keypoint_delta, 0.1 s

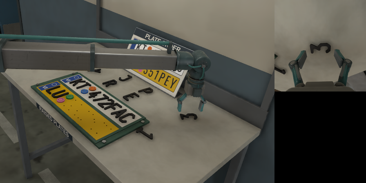R 279 676 1017, 0 100 0, 99 0 13, 83. Camera 710, 4 51 86, 100 -7 0

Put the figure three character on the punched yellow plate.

R500506500
